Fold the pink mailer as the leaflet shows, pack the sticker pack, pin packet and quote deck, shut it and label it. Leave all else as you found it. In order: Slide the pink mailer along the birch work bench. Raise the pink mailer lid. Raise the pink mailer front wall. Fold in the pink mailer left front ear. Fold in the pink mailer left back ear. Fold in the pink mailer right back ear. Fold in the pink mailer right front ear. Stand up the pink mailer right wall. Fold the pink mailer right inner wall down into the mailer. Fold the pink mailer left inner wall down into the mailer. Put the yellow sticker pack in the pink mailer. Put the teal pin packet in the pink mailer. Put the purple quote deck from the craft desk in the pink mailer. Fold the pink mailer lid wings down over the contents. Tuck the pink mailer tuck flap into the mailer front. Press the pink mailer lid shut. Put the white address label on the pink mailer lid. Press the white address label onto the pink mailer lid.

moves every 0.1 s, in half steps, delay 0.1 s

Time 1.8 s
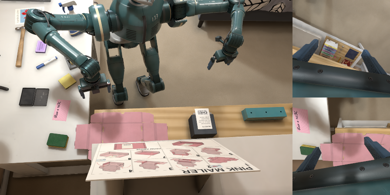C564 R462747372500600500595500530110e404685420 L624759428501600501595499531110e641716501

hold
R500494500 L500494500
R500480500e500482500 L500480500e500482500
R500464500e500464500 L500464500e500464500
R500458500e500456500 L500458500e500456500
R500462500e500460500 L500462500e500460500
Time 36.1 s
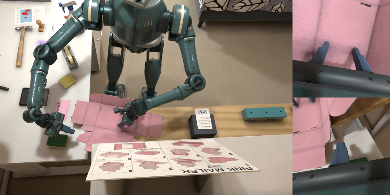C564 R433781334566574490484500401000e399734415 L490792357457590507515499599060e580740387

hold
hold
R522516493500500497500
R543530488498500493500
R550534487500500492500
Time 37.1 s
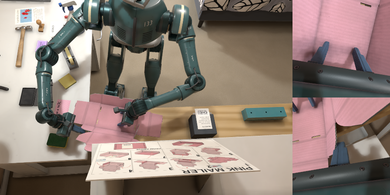C564 R445787338570571488484499401000e399739417 L490792357457590507515499599060e580740387

R523492554503500500500
R533488547501504499500
R549484532501510499500
R557484517501516499500 L500524500499500499500
R555494499501520499500
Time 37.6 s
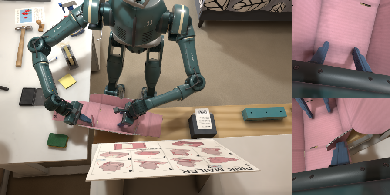C564 R454783350569571484478500402000e388737427 L490792357457590507515499599060e580740387

R555504485501522499500
R548510474500520500500
R536514470500514500500
R517512478500508500500
R502506491500502500500
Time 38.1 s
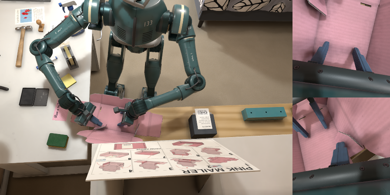C564 R466784345565571473462500408000e391737424 L490792357457590507515499599060e580740387

R483494509500492500500
R464486518500486500500
R445490515500478500500
R437498510501472499500
R443506502501476499500
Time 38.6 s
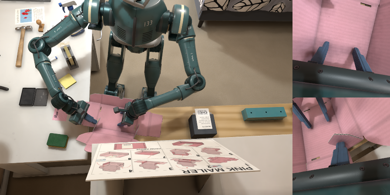C564 R457782348568571481474500404000e389737426 L490792357457590507515499599060e580740387

R455510499500484500500
R457506523500490500500
R451502553
R447500576
R451498588501500501500
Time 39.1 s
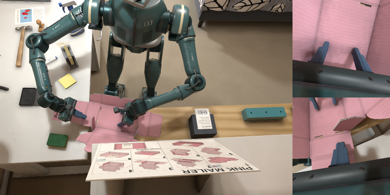C564 R444783357570570489484499401000e385737432 L490792357457590507515499599060e580740387

R473498597
R494498604502500504500
R509498606503500506500
R517500603
R533510579
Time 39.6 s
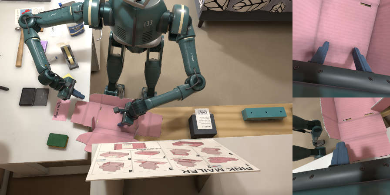C564 R440782385568573489484500401000e374729456 L490792357457590507515499599060e580740387

R547522552
R556530519500498494500
R551530489500498492500e507522466
R528518461
R506502440
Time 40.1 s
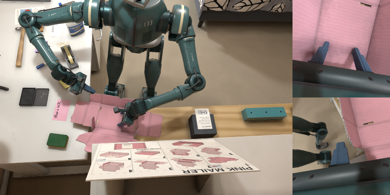C564 R453788393570570489485500401000e374728460 L490792357457590507515499599060e580740387

R499492434
R504490430
R523488437
R544486443
R555490464
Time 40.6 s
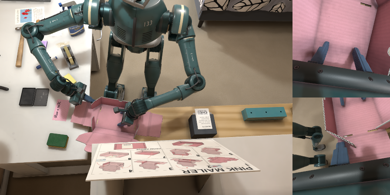C564 R456784376570570490485501401000e378733446 L490792357458590507515499599060e580740387

R560496482
R558506502
R550512516
R529510513
R506504503
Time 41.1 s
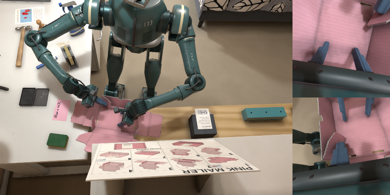C564 R471784375570570489485500401000e383737437 L490792357457590507515499599060e580740387

R481494494
R460488490
R443492494
R436500504
R445506512
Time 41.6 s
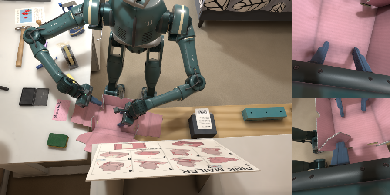C564 R461783374570570489485500401000e381735440 L490792357457590507515499599060e580740387

R462508514
R481506509
hold
hold
R500502497
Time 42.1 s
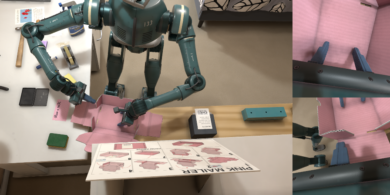C564 R455783377570570489485500401000e378734447 L490792357457590507515499599060e580740387

R494502497501502501500
R466500499503508503500
R434498501506514503500
R409496501509520502500
R400500503510522501500
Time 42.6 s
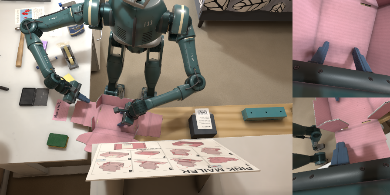C564 R445783378568572486477503403000e376731451 L490792357457590507515499599060e580740387

R404512504513526501500
R412524504514530499500
R435540503515530498500
R463552502514530497500
R493562499514528494500
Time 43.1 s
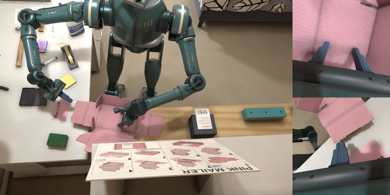C564 R422789379564573477453515413000e373727461 L490792357457590507515499599060e580740387

R514564497514526494500e504512487
R532546494514524494500
R537522493513520495500
R531504496508510497500
R520486496504506498500
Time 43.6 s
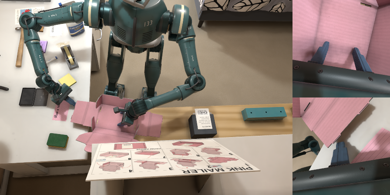C564 R428800378563573473436528428000e374730459 L490792357457590507515499599060e580740387

R513470495513512495500
R507460495521524492500
R512456492522534488500
R514456491525542485500
R512456484525548482500
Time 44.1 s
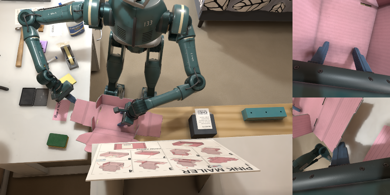C564 R431790378562573470426542448000e373727460 L490792357458590507515500599060e580740387

R512456475522552482500
R511460470518554481500
R510464463513556480500
R511466458509554478500
R514466453506546481500
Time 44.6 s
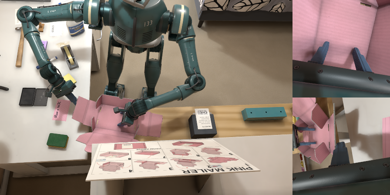C564 R434779370556568452421562497000e373724463 L490792357457590507515499599060e580740387

R521462448505528488500
R530460446
R545464457
R557476474
R562504483e515506451
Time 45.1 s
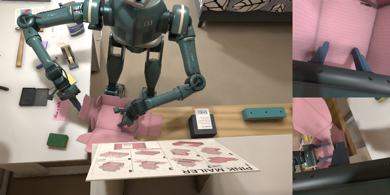C564 R443768358551565445427567511000e374726453 L490792357457590507515499599060e580740387

R562530489e517514455 Le497502500
R555540491
R539536493 L500524500
R504510490 L501524493
R468482484 L502524483
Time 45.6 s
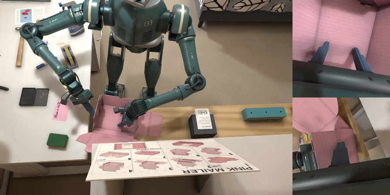C564 R457775356552565445427567511000e378730442 L490792357457590507515499599060e580739387

R440474483 L505524474
R426484486 L506524470
R427512487 L507524469
R434534486 L509524470
R451544482 L509524470
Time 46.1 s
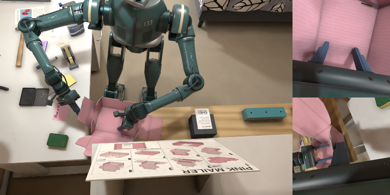C564 R440772353552565445427567511000e376727448 L490792352457590508516499599061e578739386

R468540481 L510524471
R485524486 L508524480
R494510495
hold
hold
